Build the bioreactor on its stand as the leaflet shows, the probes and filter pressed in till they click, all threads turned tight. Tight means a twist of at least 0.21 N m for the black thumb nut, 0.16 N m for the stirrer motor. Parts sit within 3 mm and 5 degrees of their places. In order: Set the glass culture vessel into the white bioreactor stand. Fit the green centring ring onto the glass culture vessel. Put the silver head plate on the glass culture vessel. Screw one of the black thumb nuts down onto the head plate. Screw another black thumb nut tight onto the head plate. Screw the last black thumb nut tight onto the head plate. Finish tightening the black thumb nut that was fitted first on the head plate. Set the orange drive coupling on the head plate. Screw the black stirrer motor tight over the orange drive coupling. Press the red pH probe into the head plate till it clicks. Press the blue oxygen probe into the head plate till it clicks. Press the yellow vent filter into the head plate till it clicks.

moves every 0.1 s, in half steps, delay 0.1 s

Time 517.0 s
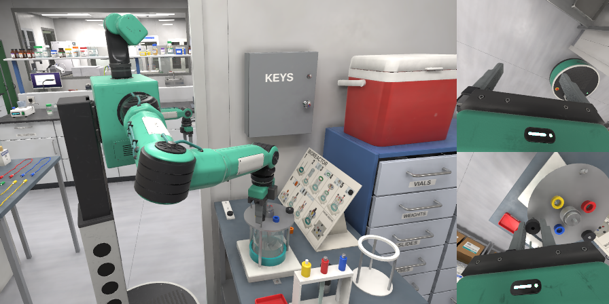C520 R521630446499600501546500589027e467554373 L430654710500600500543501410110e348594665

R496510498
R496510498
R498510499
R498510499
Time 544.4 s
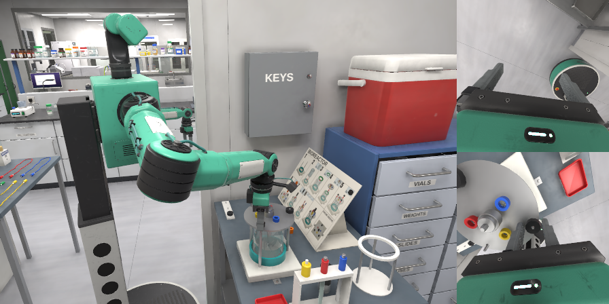C520 R521635446500600501496501400035e468554373 L430654710500600500543500410110e348594665

R498500499500386500500
R498498499501386498500
R498498499502386501500
R498498499502388501500
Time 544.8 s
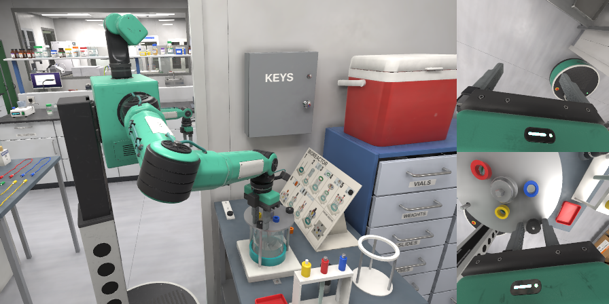C520 R521635446500600501577501436035e468554373 L430654710500600500543500410110e348594665

R498498499500388500500
R498500499500386500500e501504503
R498500499500386500500
R499498497500386500500
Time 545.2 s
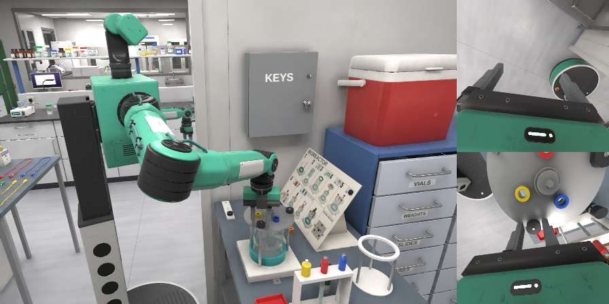C520 R522635446500600501599500513035e468554374 L430654710500600500543500410110e348594665

R496498498500386500500
R498498499500388500500
R498500499502388501500
R498500499500386500500e499504502
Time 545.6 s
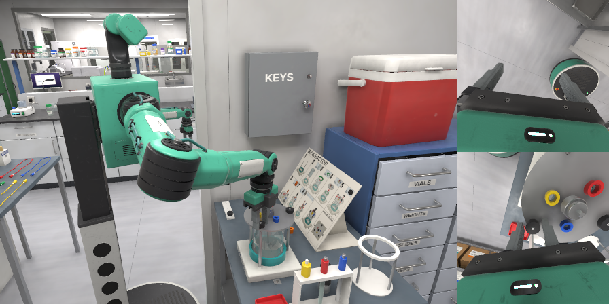C520 R521635446500600501558499581035e468553374 L430654710500600500543500410110e348594665

R498498499500394500500
R498498499500432500500
hold
R498498499500496500500
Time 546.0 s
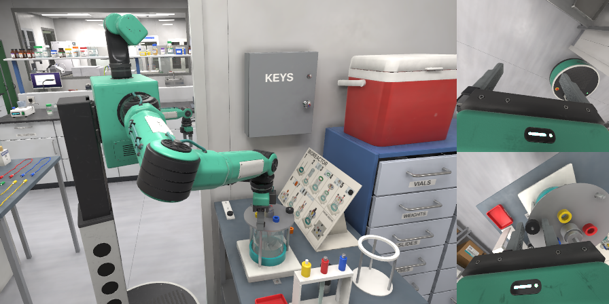C520 R521635446500600501511499599035e468554373 L430654710500600500543500410110e348594665

hold
hold
R498500499500542500481
R498500499500582500500
R498500499500600500500
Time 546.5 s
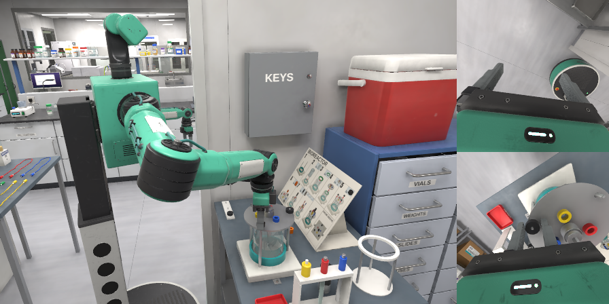C520 R521635446500600501530500595027e468553374 L430654710500600500543501410110e348594665

R498500499500602500500
R498500499500602500500e499504502
R498500499500602500500
R498500499500602500500
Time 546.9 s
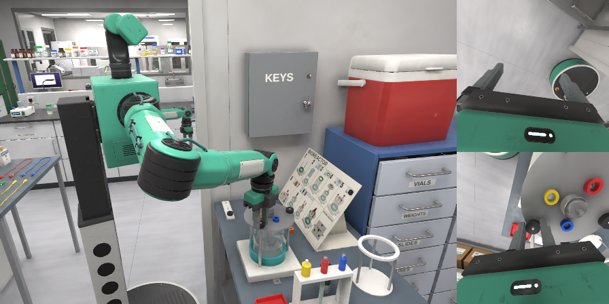C520 R521635446500600501586500551027e468554373 L430654710500600500543500410110e348594665

R498500499500602500500
R498498499498602499500
R496498498498598499500e501504503
R496498498500584500500
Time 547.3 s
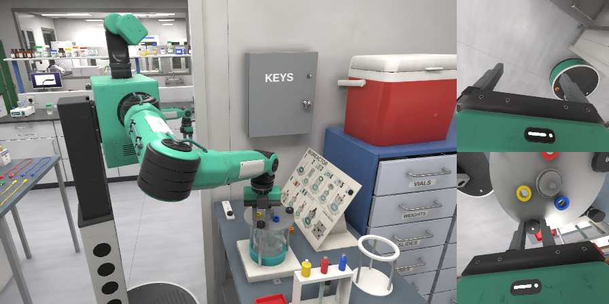C520 R522635446500600501599500489027e468553374 L430654710500600500543501410110e348594665

R496498498500568500500
R496498498500560500500
R496498500500554500500
R496498500500542500500
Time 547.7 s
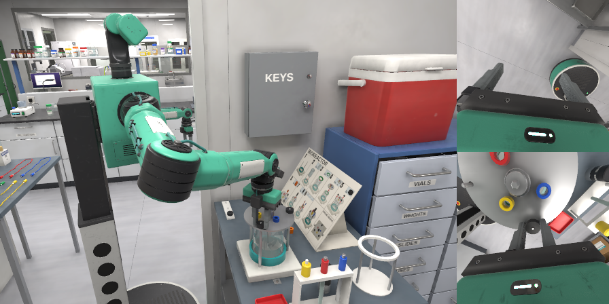C520 R522635446500600501580501441027e468554373 L430654710500600500543501410110e348594665

R497498501500528500500
R496498500500520500500
R496498500500520500500
R498498499500498500500
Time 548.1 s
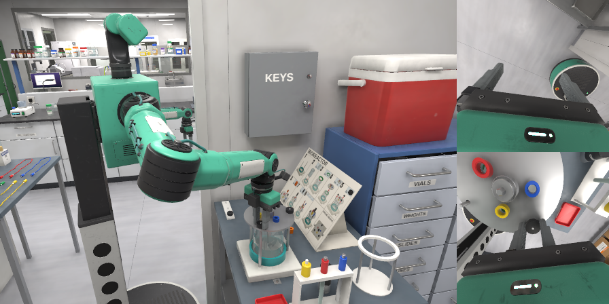C520 R522635446500600501563501423026e468554373 L430654710500600501543501410110e348594665

hold
hold
hold
hold
R498498499500522500500
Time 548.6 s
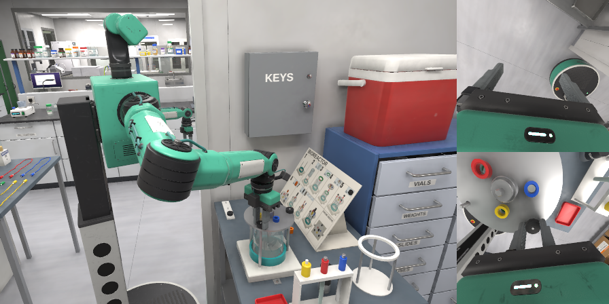C520 R522635446500600501565501424026e468554374 L430654710500600500543501410110e348594665

R498498499500546500500
R498498499500558500500
R498498499500560500500
R498498499500560500500
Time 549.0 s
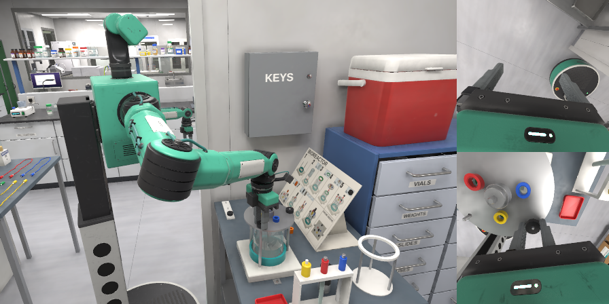C520 R522635446500600501539501408026e468553374 L430654710500600500543501410110e348594665

R497498501500560500500
R496498500500560500500
R496498500500560500500
R497498501500560500500e499506502
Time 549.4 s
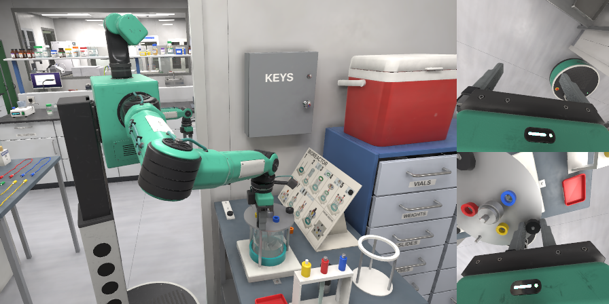C520 R522635446500600501498501400027e468553374 L430654709500600501543501410110e348594665

R498498499500558500500
R500498500501558498500
R498498499500556500500
R498498499500538500500
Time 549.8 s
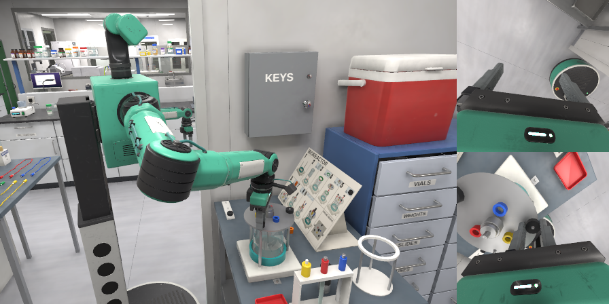C520 R522635446500600501458501409028e468554373 L430654710500600500543501410110e348594665

hold
hold
hold
R498498499500500500510
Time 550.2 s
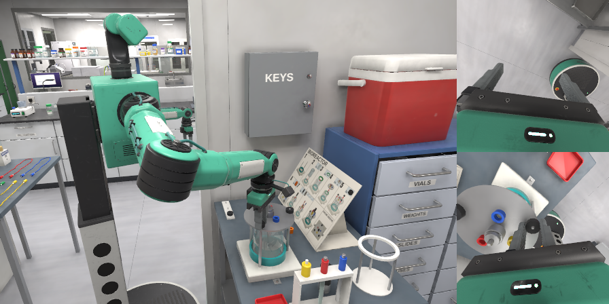C520 R522635446500600501448501415027e468554373 L430654710500600500543500410110e348594665

R498498499500500500508
hold
hold
R498500499
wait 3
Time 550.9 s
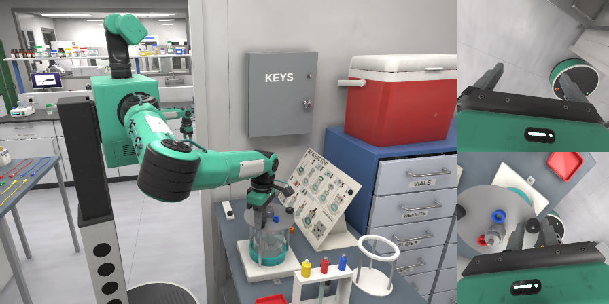C520 R522635446500600501448501415035e468554374 L430654710500600500543500410110e348594665

R496478503500496500500
R494458508500492500500
R484450530500480500500
R472456553500468500500
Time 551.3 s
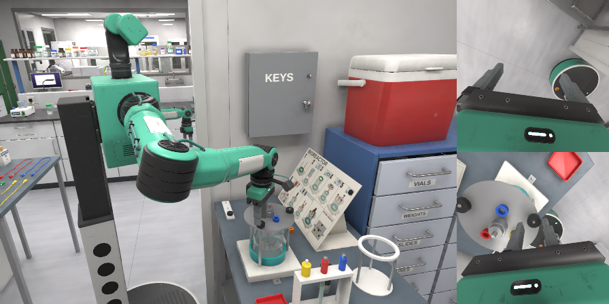C520 R520628448500600501454501411035e468554373 L430654710500600501543501410110e348594665

R465474570500462500500
R463492578500460500505
R464510580500460500500
R466520580500460500500
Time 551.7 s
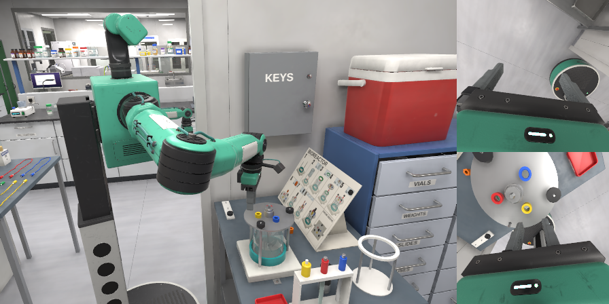C520 R514625462500600500477500403040e476552377 L430654710500600500543501410110e348594665

R469528579500460500500e590486557 Le503502499
R470532577501460498500e589486566
R473536576501460498500e591490576
R474540574502460501500
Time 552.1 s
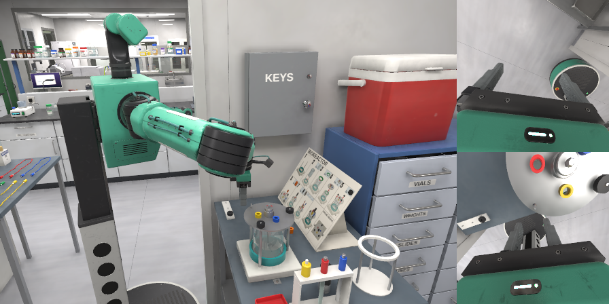C520 R507633481500600500510500400040e499549392 L430654710500600501543501410110e348594664

R477542576502460501500
R478544575500462500500
R479544573500460500500
R482546572500460500500e563518598
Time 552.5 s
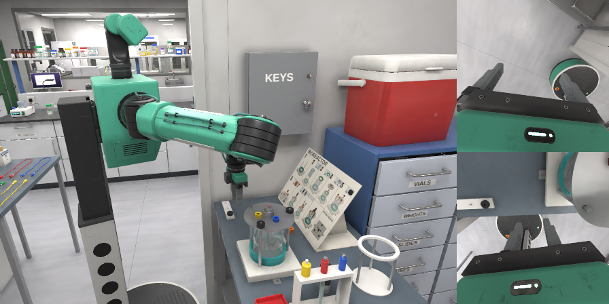C520 R503641495500600499534500406040e512551407 L430654710500600500543501410110e348594664

R482546572503460499500e554518602
R484548573503460499500
R484548571502460501500
R485550569500462500500
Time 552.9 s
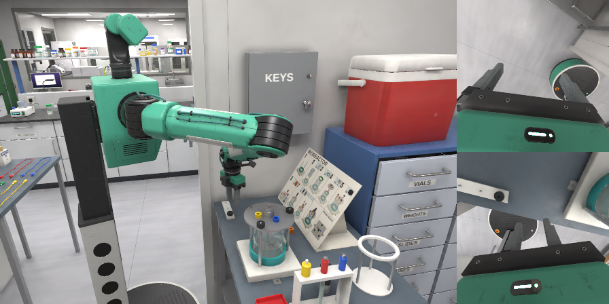C520 R500653512500600500563500422040e526557433 L430654710500600500543501410110e348594665

R487550570501462498500e526530600
R490550569501460498500e519526599
R490548565500462500500
R492544557500466500500
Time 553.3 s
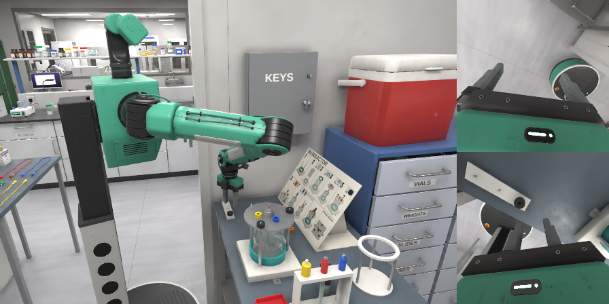C520 R498662526500600499580499440040e530562449 L430654710500600500543500410110e348594664

R494536540502476501500
R498524524502484501500
R500512509
R498502499501496498500
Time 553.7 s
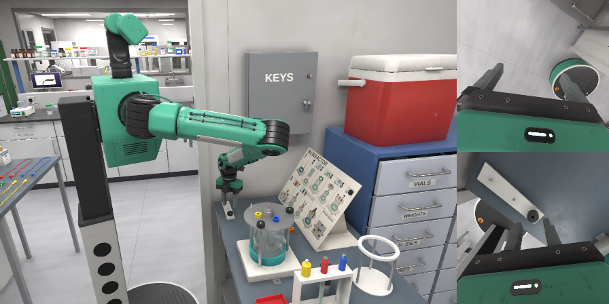C520 R497669534500600500589500454040e530566461 L430654710500600500543500410110e348594664

R499498497
R499498497
hold
hold
hold
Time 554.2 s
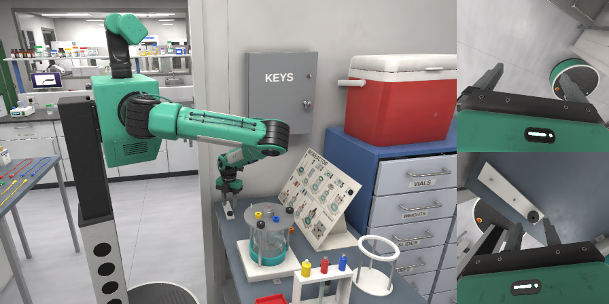C520 R497669534500600500589500455040e530567461 L430654710500600500543500410110e348594664

R500500496
hold
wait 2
R498512499
R498528499500502500500
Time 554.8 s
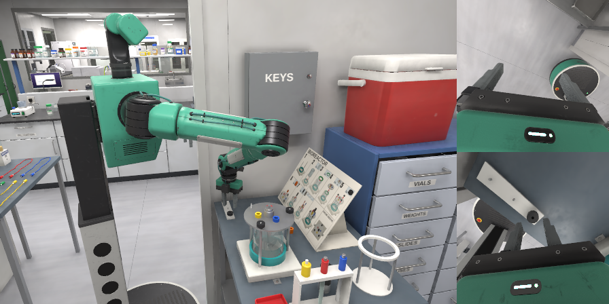C520 R497670534500600500589500455040e530567461 L430654710500600500543500410110e348594664

R497540496e496524512
R497542496e496524512
R499536497e496522512
R499526497
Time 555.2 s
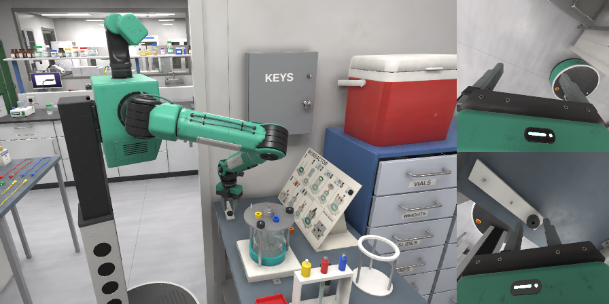C520 R497678534500600500589500454040e529572463 L430654710500600500543500410110e348594664

R499514497
hold
hold
R498498499500500500460
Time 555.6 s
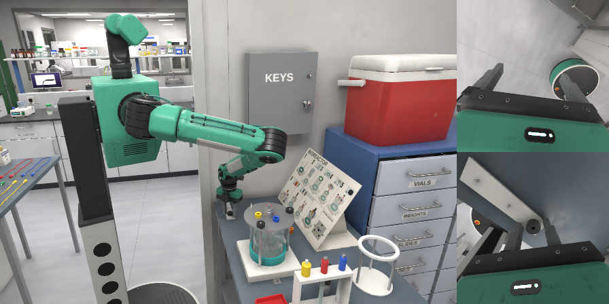C520 R497681534500600500589500454040e529574464 L430654710500600500543500410110e348594665

hold
hold
hold
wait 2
R499478497502498501500
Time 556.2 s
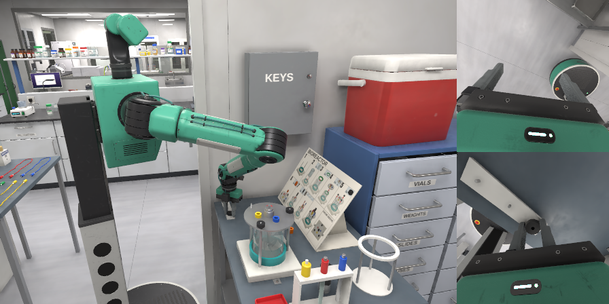C520 R497681534500600500589500454027e529574464 L430654710500600500543500410110e348594665

R500456496502496501500
R502438488500484500500
R506432476500472500500e509440480
R510432465500464500500
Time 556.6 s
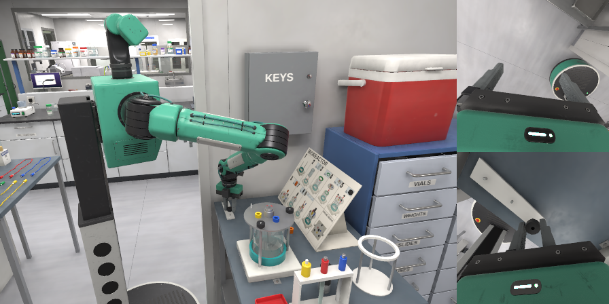C520 R497673533500600500591500459027e530569461 L430654710500600500543500410110e348594665

R513438455500462500500
R517442448498462499500e495462434
R517446443497462501500e490472422
R518450441499462502500
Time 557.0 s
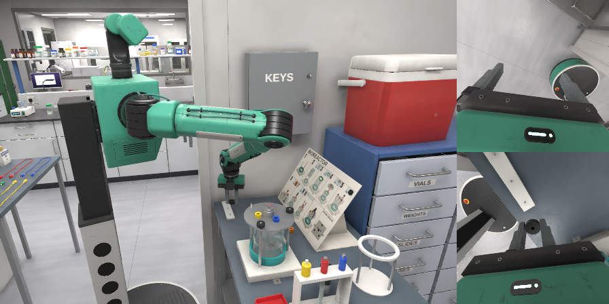C520 R500660525501600500599499485027e530557451 L430654710500600500543500410110e348594664

R519452440500464500500e481470422
R519452440500464500500e475478412
R518452437498462499500e471480414
R518452437498462499500e467470421
